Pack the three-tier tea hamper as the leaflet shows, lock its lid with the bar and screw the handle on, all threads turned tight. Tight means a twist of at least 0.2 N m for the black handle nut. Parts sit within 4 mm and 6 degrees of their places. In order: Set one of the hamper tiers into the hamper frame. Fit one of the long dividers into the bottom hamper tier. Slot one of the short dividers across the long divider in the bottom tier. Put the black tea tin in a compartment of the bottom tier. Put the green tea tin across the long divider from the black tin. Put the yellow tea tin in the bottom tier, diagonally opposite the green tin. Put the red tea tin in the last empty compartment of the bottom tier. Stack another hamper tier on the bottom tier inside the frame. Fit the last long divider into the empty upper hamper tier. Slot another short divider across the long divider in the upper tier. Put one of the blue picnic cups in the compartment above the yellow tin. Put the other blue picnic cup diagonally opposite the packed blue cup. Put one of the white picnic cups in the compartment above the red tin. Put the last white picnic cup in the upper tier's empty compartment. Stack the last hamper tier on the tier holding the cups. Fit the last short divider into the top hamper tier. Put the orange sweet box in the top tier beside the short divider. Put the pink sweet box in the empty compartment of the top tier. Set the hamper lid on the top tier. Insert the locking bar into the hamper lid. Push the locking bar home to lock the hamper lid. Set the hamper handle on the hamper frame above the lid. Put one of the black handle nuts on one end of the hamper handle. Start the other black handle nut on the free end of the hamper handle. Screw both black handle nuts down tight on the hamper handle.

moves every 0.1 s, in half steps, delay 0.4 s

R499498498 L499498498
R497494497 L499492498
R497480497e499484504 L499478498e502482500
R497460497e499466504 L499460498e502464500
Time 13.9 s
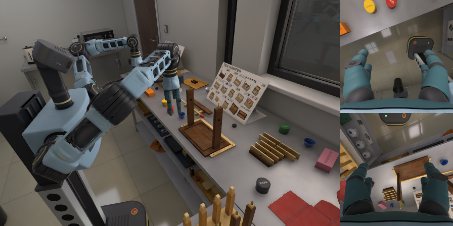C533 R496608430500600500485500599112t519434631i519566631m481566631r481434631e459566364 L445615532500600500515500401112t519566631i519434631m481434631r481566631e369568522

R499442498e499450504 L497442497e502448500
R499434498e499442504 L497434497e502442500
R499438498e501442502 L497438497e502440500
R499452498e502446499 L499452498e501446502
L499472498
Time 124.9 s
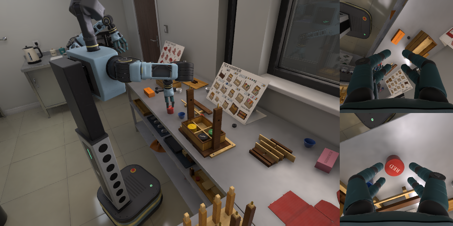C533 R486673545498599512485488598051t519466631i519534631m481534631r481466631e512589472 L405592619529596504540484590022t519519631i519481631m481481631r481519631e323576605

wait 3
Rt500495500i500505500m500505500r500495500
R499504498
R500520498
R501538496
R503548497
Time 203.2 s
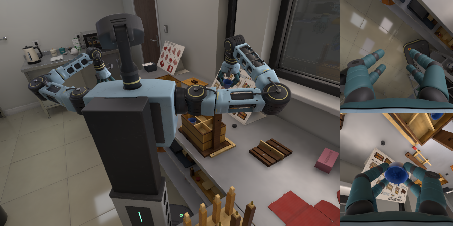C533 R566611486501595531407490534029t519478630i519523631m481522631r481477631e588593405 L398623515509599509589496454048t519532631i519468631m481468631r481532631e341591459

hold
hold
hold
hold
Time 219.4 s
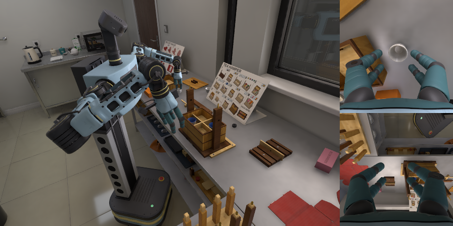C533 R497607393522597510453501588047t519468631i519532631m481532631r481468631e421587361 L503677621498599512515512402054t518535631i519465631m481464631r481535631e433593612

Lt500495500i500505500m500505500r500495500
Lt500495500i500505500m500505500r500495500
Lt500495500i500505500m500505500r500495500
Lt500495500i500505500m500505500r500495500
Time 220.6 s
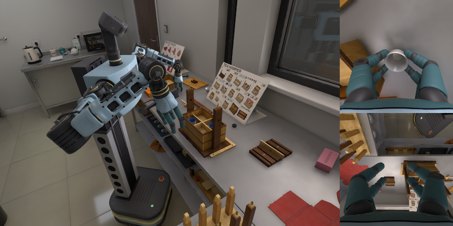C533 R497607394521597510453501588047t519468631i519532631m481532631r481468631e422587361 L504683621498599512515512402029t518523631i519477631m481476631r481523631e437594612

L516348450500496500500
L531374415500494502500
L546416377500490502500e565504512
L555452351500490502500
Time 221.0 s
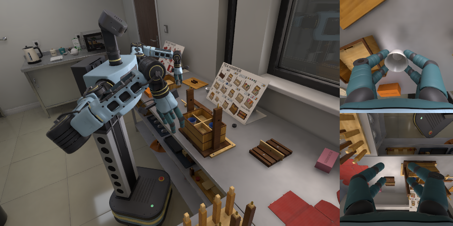C533 R497607394521597510453501588047t519468631i519532631m481532631r481468631e422587361 L505662620499599512515512402028t518522630i519478631m481477631r481522631e431593611

L560480336500488502500
L562492330500488500500
R498498500 L562496328500488500500
L562498328498488500500
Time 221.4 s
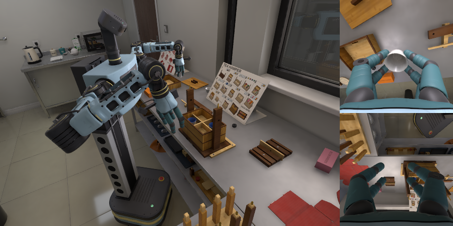C533 R496607394522597510453501588047t519468631i519532631m481532631r481468631e421586361 L509644608498599512518512402028t518522630i519478631m481477631r481522631e433592612

L560500327498488500500
L562500328498488500500
L562500328498488500500
L562500328498488500500e657512414
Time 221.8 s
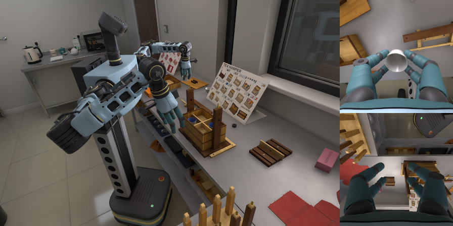C533 R497607394521597510453501588047t519468631i519532631m481532631r481468631e422587361 L519642582497599513525513404028t518522630i519478631m481477631r481522631e451593612

L563500326498488500500e648508398
L563498326499488498500e637502383
L563498326499488498500
L562498328499486498500
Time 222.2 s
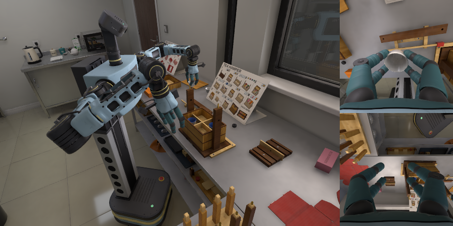C533 R497607393521597510453501588047t519468631i519532631m481532631r481468631e422587361 L529642556496599512531513406028t518522630i519478631m481477631r481522631e476595606

L560500327499486498500
L556500328499488498500
L537500328499488498500
L511500334499490498500
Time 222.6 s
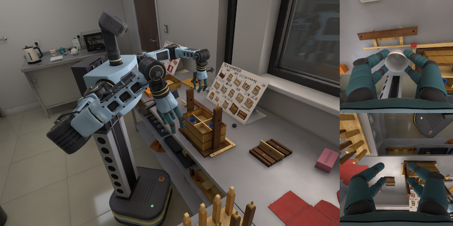C533 R497607393522597510453501588047t519468631i519532631m481532631r481468631e421587361 L539642530495599512537513408028t518522630i519478631m481477631r481522631e497596589

L466506358
L428514388e513498431
L423532426e507494465
L438546458
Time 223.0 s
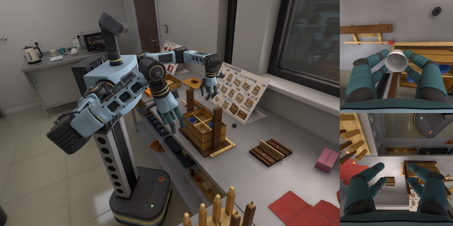C533 R497607393521597510453501588047t519468631i519532631m481532631r481468631e421587361 L547642504493599512543513411028t518522630i519478631m481477631r481522631e511596566

L465544481
L483528494
hold
hold
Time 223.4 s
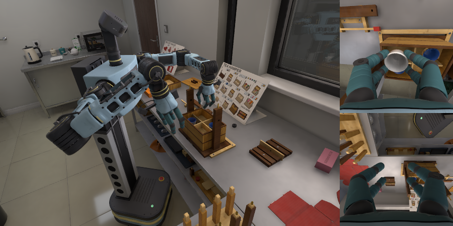C533 R497607393522597510453501588047t519468631i519532631m481532631r481468631e421587361 L539645486495599512545513412028t518522630i519478631m481477631r481522631e514596552

hold
hold
hold
hold
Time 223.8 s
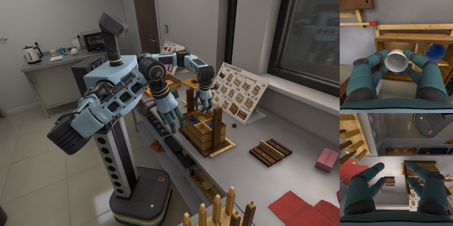C533 R497607393521597510453501588047t519468631i519532631m481532631r481468631e422587361 L536650484494599511545512412028t518522630i519478631m481477631r481522631e514597551

L499500504
L499500506
hold
hold
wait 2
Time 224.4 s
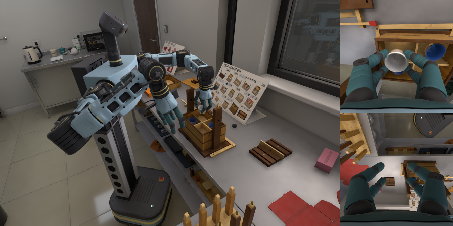C533 R497607393522597510453501588047t519468631i519532631m481532631r481468631e421587361 L536650485494599511545512412028t518522630i519478631m481477631r481522631e514597551

L499504504498498501500
L499512504495498503500
L499528504
L499544504
L497560503
L497566503
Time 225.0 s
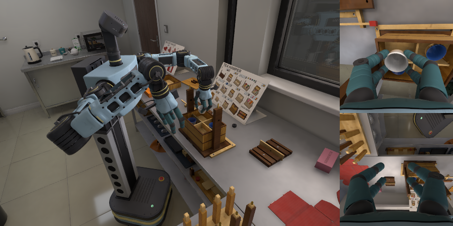C533 R497607393522597510453501588047t519468631i519532631m481532631r481468631e421587361 L536650485494599511545512412028t518522630i519478631m481477631r481522631e514597552

L498562501
L498550501
L498530501
L497516503
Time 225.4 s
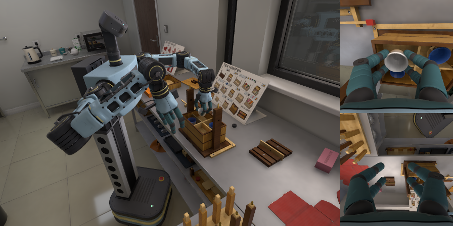C533 R497607393522597510453501588047t519468631i519532631m481532631r481468631e421587361 L536656485493599509546511412028t518522630i519478631m481477631r481522631e514600552

hold
hold
hold
L500504502t500494499i501510497m501511497r501489497
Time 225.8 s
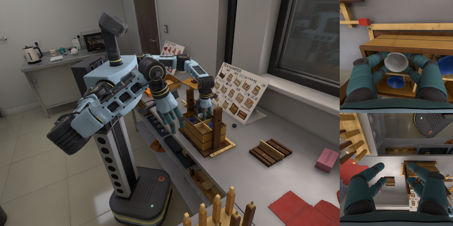C533 R497607393522597510453501588047t519468631i519532631m481532631r481468631e421587361 L536664485493599509546512412028t518522630i519478631m481477631r481522631e513604552

Lt500498499i500503499m500504499r500496499
Lt500501500i500499500m500499500r500501500
L499502504t500503500i500497500m500497500r500503500
L499494504t500505500i500495500m500495500r500505500
L499478504t500510500i500491500m500492500r500509500
L498454501
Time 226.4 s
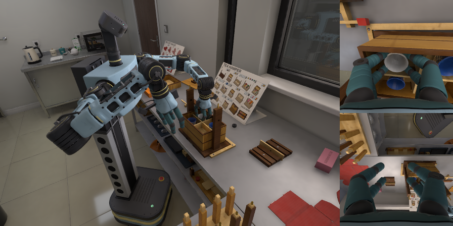C533 R497607393522597510453501588047t519468631i519532631m481532631r481468631e421587361 L536665485493599509546511412028t519522630i519478631m481476631r481522631e513604552

L498428501t500505500i500495500m500496500
L500390502r500502500
L509358506
L530354520
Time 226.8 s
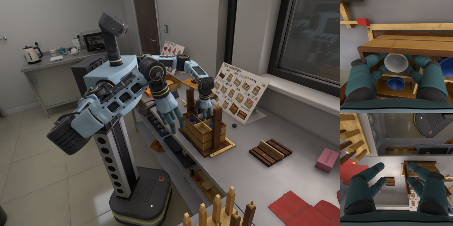C533 R497607393521597510453501588047t519468631i519532631m481532631r481468631e421587361 L536664485493599509546511412042t519529630i519471631m481470631r481529631e514603552

L555372538e498430501
L580414571500492500500e492440523
L592452605499484498500e489460547
L582480639497470497500
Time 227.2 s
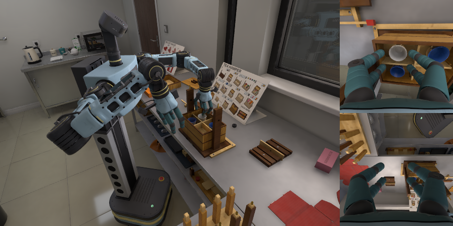C533 R497607393522597510453501588047t519468631i519532631m481532631r481468631e421587361 L536650485493599509546511412048t519532630i519468631m481468631r481532631e514598553

L563492665495460495500
L541496681494452492500
L527498686494448492500
L520498688494446492500
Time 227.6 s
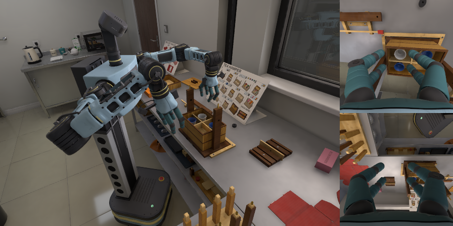C533 R497607393522597510453501588047t519468631i519532631m481532631r481468631e421587361 L547634493493599508548511413048t519532630i519468631m481468631r481532631e513589555

L518500688496446493500
L518500688496446491500
L518500688498446491500
L518498688498446489500
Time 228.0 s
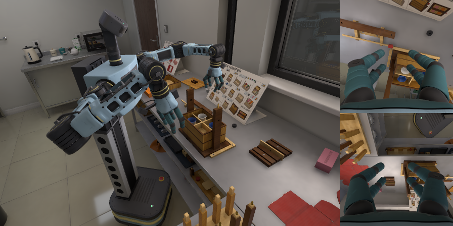C533 R497607393522597510453501588047t519468631i519532631m481532631r481468631e421587361 L556633519495600503567506426048t519532630i519468631m481468631r481532631e507589574

L518498688498444489500
L519498686498444489500
L517498685500444490500
L519498686500446490500
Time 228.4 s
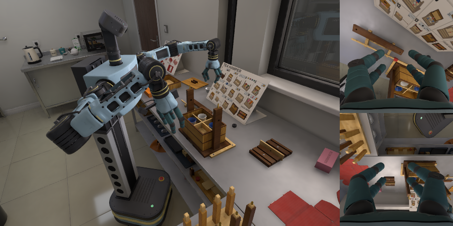C533 R497607393522597510453501588047t519468631i519532631m481532631r481468631e421587361 L559633547499600499586500448048t519532630i519468631m481468631r481532631e497591590

L517504683502446490500
L517522677502448490500
L516550662502452490500
L513594627504462491500
